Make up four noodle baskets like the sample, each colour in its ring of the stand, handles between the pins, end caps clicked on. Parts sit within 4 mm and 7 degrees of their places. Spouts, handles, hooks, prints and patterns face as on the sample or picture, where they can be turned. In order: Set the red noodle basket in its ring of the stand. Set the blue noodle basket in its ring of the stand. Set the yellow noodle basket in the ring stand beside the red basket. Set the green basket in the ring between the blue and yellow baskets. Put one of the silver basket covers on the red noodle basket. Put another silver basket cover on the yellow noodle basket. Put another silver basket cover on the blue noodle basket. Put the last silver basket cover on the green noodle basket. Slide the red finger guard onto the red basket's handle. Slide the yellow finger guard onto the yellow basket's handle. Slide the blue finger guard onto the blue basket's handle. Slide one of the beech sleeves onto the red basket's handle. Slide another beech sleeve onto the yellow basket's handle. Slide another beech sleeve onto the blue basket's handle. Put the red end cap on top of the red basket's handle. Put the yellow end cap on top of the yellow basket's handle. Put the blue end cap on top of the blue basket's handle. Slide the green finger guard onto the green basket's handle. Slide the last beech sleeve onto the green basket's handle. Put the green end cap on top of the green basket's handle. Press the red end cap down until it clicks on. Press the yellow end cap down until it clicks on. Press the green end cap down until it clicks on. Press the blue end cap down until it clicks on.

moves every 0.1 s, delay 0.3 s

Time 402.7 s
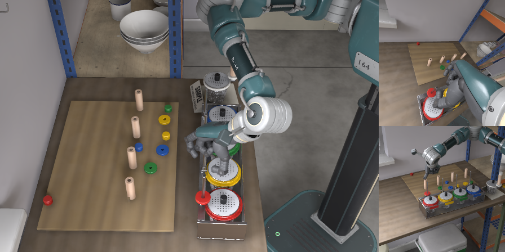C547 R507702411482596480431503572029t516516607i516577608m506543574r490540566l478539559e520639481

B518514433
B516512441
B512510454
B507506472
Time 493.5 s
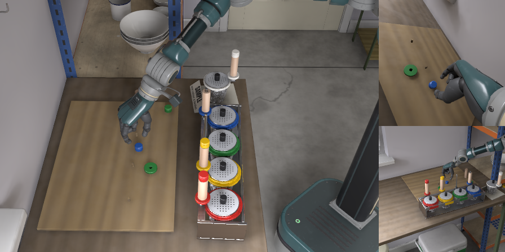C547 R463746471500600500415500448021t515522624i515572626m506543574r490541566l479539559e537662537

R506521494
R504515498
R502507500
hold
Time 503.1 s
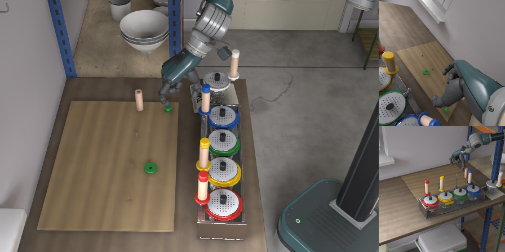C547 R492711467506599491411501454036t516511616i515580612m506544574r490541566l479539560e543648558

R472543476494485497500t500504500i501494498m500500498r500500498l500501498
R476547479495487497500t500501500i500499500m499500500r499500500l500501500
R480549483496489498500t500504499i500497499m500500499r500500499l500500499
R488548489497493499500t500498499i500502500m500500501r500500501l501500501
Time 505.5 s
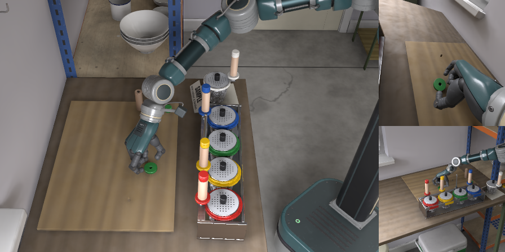C547 R474757450518597484432500427030t516516607i516578607m506544574r490541566l479539560e539677526

hold
hold
hold
Rt500505499i500495500
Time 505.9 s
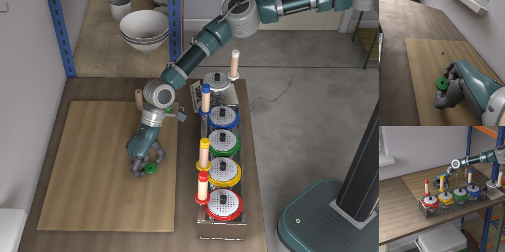C547 R474759450517597484432500427030t516516607i516578607m506544574r490541566l479539560e539679525

Rt501510499i501489500
Rt501513499i501488500
Rt501510500i501489500
Rt499498500i500499499
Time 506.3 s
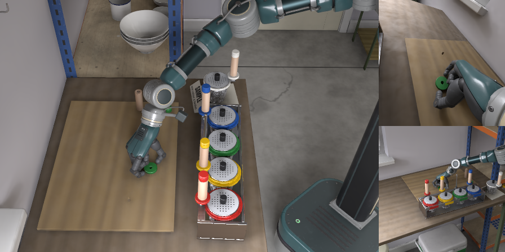C547 R474759451518597484432500427023t517520606i517573607m506544574r490541566l479539560e539679525

Rt499500499i501498498m500500497r500500497l500500498
R503496500
R503485501t500503499i501496499m500500497r500500497l500500497
R503470501m500500497r500500497
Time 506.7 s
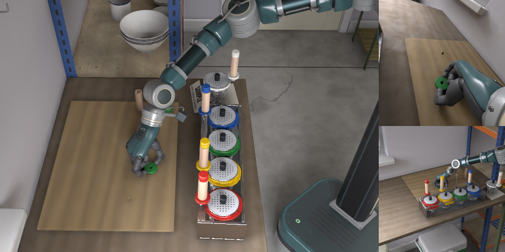C547 R474759450517597484432500427020t517521606i517570608m506544573r490541566l479539559e539679525

R503456501500499500500t500502499m500500497r500500497l500500498
R507448501500496500500m500500497l500501498e495470515
R512446502501493500500i500496499r500501498
R520448502500489500500r500501499
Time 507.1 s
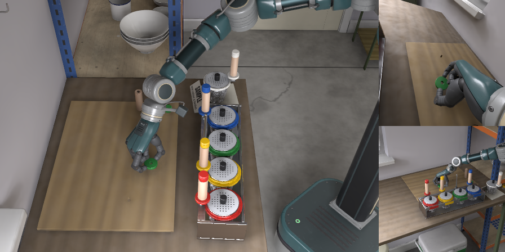C547 R474749450518597484432500427019t517522606i517570608m506544569r490540562l479539556e538673530

R527453502500485500500
R532459501500482500500
R534464499500481500500
R534468500500481500500t500502499i501495498m500500499r500501499l500500499
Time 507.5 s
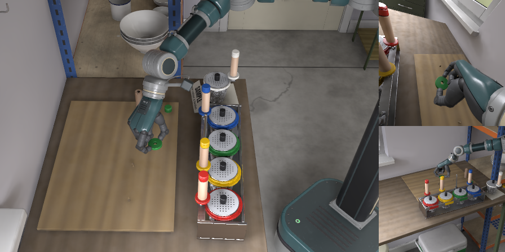C547 R481729451519597486442500418019t517522606i517570608m506544567r490541560l478540555e537662538

R533471502500481500500e502492510
R531475506500481499500m500501499r500501498l500500499e502492509
R528480511500481499500m500501499
R524486515500483499500
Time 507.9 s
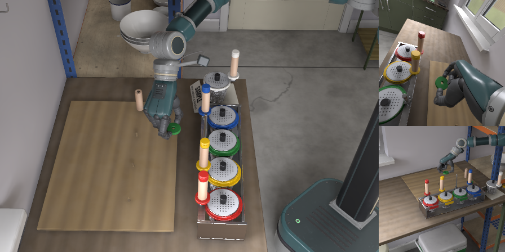C547 R494716451522597492465500406019t517522607i517570608m506544567r490542559l478540554e538658544

R520491517500486500500
R515496516500489500500
R510498512500493500500t499501499i500496499r499500500
R505499507500496499500m500499501r500499501
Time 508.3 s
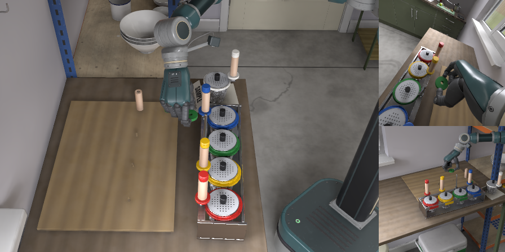C547 R503710457524597497488500401020t518522607i517570608m506545566r490542558l478540553e540656549

Rr500499502l501500501
R502499500m500499502
hold
hold
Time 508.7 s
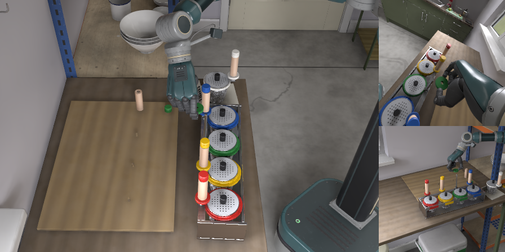C547 R505710460524597499495500400019t517522606i517570608m506544566r490541559l478540554e540657551

hold
hold
hold
R501500500
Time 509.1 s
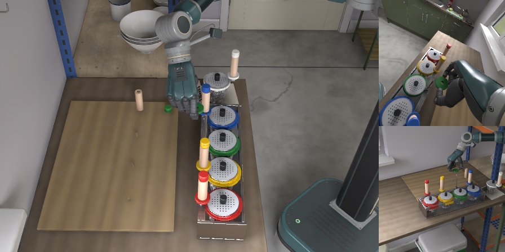C547 R506709460525597499495500400019t517522606i517570608m506543568r490541560l479540554e540657551

hold
hold
hold
R510501499
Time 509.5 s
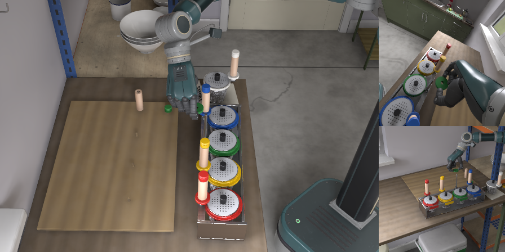C547 R505710460525597499495500400019t517522606i517570608m506543568r490541560l479540554e540657551

R517503497501500499500
R519506497
R514507498
R508508499
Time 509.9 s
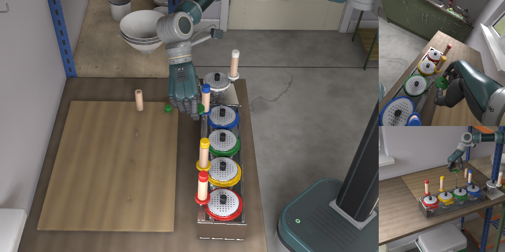C547 R508710460525597499495500400019t517522606i517570608m506543568r490541560l479540554e540657552

R503507499
hold
hold
hold
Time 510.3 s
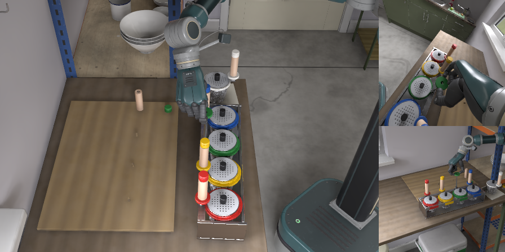C547 R512713459525597500495501400019t517522606i517570608m506543568r490541560l479540554e541658553

hold
hold
R502509500
R502520500e499504497
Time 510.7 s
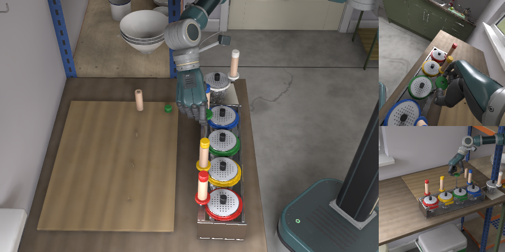C547 R511714459526597500495501400019t517522606i517570608m506543568r490541560l479540554e541658552

R502530500
R501532500
R502533500
R502530500
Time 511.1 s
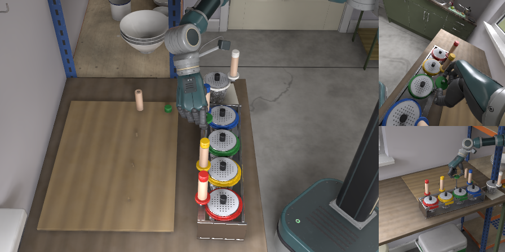C547 R512719459526597500495501400019t517522606i517570608m506543568r490541560l479540554e541659552

R502522500
R502513499
R502505499
R502501500500500500500
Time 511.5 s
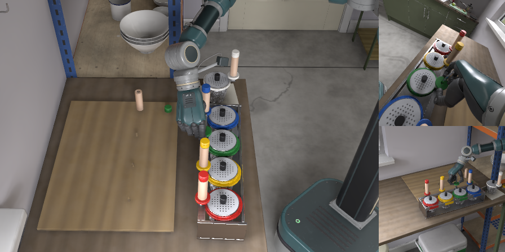C547 R512733459526597500495501400019t517522606i517570608m506543568r490541560l479540554e540664550

R501499500
hold
hold
R502500500t499500500i500498499
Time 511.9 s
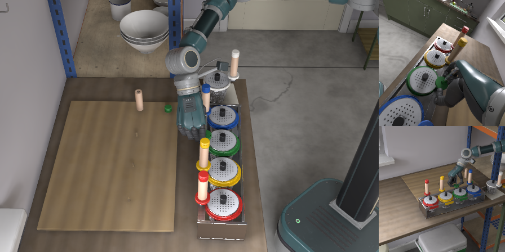C547 R512734459526597500496501400019t517522606i517570608m506543568r490541560l479540554e540665549

Rt499500500i500499500
R501501500t500499500i500501500
Rt500498500i500502500
Rt500497500i500503500
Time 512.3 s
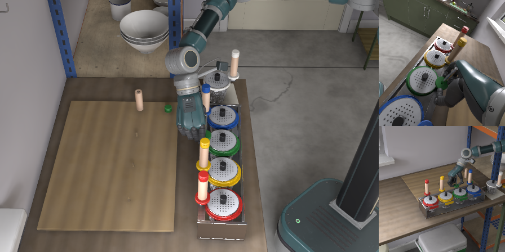C547 R512734459526597500496501400020t517522607i517570608m506543568r490541560l479540554e540665549

R502498500t500497500i500503500
Rt499497500i499505500m500500502r500500502l500500502
R502497500m500500504l500498503
Rm500500505r500500503
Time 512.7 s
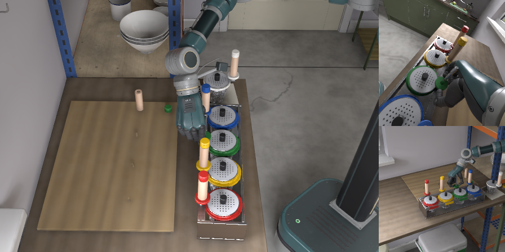C547 R511735459526597500495501400024t517519607i517572608m506543568r490541560l479540554e540665549

R501496500l500499502
R502487500m500500502r500500502l500500502
R502475500m500500501r500500502e500490503
R502463500e500486504
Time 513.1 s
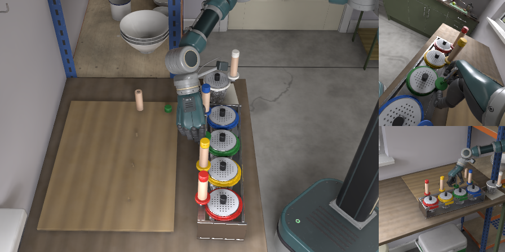C547 R512734459526597500495501400028t516517607i516577608m506543573r490541563l478539557e540665549

R502457500r500499501l501500501e500483504
R502454500r500499501
R502455501
R500465503500500502500
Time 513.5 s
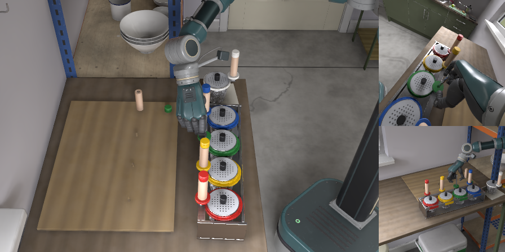C547 R512723459526597500495501400028t516517607i516577608m506543574r490541565l478539559e540661551

R497476505500500505500
R494486509500500509500
R491490512500500512500
R490492514500500514500
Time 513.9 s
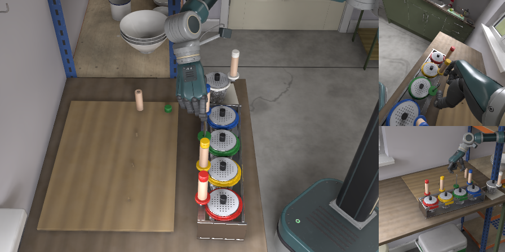C547 R511707460523597499495501400028t516517607i516577608m506543574r490540566l479539560e541655554

R490492513500500513500
R493494510500500510500
R497496506500500506500
R500499502501500503500
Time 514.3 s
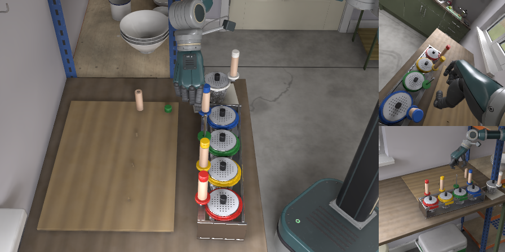C547 R506704465506600500495500400028t516517607i516577608m506543574r490540566l479539560e544654560

R501499500
hold
hold
hold
